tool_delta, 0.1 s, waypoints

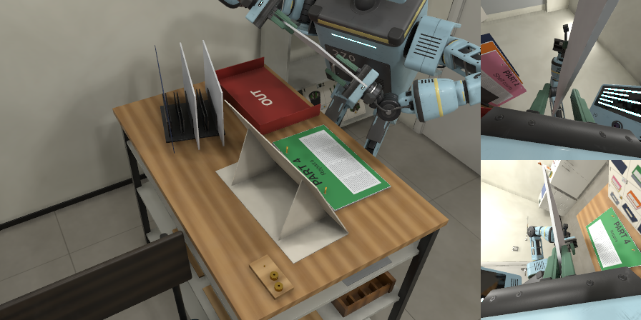R 143 584 1210, 78 45 -43, -60 73 -32, 5. L 280 705 1220, -80 -47 38, 59 -73 34, 40. Base. Camera 1020, 0 66 75, 100 0 0

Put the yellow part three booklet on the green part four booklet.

R500500500501500500495 L500501500499500500463 B500500500
